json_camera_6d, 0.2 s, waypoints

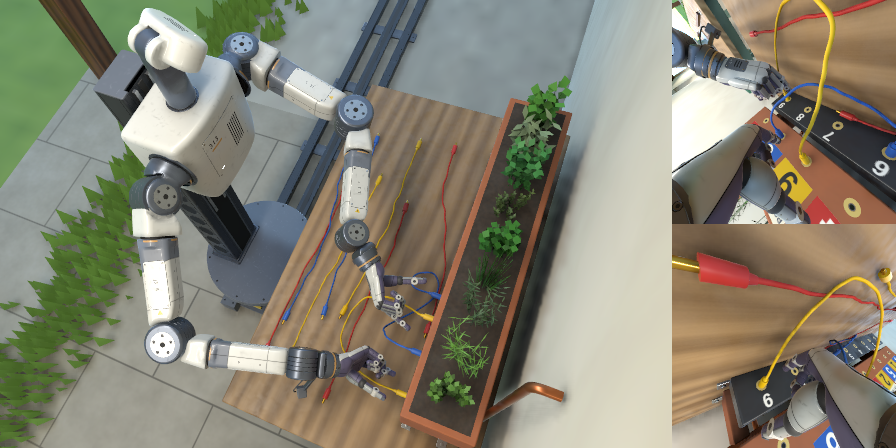R 122 390 1303, 87 47 -16, 36 -37 86, 56, tips 15 0 126, 20 96 126, 6 46 94, -10 40 66, -22 39 59. L 188 192 1280, 94 33 -6, 33 -94 4, 72, tips 15 12 123, 15 -106 124, 6 -44 74, -10 -40 66, -22 -39 60. Base. Camera 1422, -10 -42 -90
{"right": {"position": [0.122, 0.390, 1.303], "rotation": [-0.345, 0.802, 0.487, 0.361, -0.365, 0.858], "gripper": 0.056, "thumb": [0.015, 0.000, 0.126], "index": [0.020, 0.096, 0.126], "middle": [0.006, 0.046, 0.094], "ring": [-0.010, 0.040, 0.066], "little": [-0.022, 0.039, 0.059]}, "left": {"position": [0.188, 0.192, 1.280], "rotation": [0.047, 0.063, 0.997, 0.331, -0.943, 0.044], "gripper": 0.072, "thumb": [0.015, 0.012, 0.123], "index": [0.015, -0.106, 0.124], "middle": [0.006, -0.044, 0.074], "ring": [-0.010, -0.040, 0.066], "little": [-0.022, -0.039, 0.060]}, "base": [0.000, 0.000, 0.000]}

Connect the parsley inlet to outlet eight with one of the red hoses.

{"right": {"position": [0.122, 0.390, 1.303], "rotation": [-0.345, 0.803, 0.487, 0.361, -0.365, 0.858], "gripper": 0.072, "thumb": [0.015, -0.012, 0.123], "index": [0.016, 0.106, 0.124], "middle": [0.006, 0.043, 0.076], "ring": [-0.010, 0.040, 0.066], "little": [-0.021, 0.040, 0.059]}, "left": {"position": [0.188, 0.192, 1.279], "rotation": [0.047, 0.063, 0.997, 0.331, -0.943, 0.044], "gripper": 0.072, "thumb": [0.015, 0.012, 0.123], "index": [0.016, -0.106, 0.124], "middle": [0.006, -0.044, 0.075], "ring": [-0.010, -0.041, 0.066], "little": [-0.022, -0.039, 0.060]}, "base": [0.000, 0.000, 0.001]}
